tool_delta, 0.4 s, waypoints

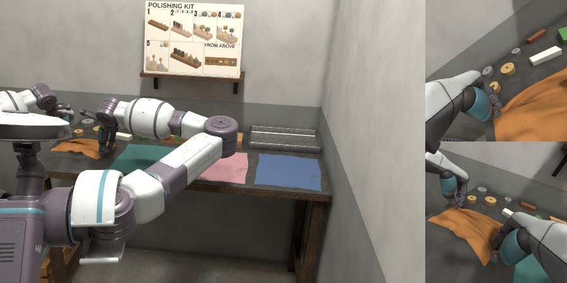R -438 757 1497, -27 96 -6, 10 9 99, 6, tips 21 45 153, 30 71 154, 6 71 155. L -624 750 1619, -1 100 0, -11 0 -99, 0, tips 21 -49 153, 30 -65 155, 5 -65 153. Base. Camera 1582, 1 43 91, 100 -3 0

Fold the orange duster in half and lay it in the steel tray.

R505505478496493500501t500500501i500500500m500500500 L500500500500501500500t502478491i499515493m500503498 B500500500
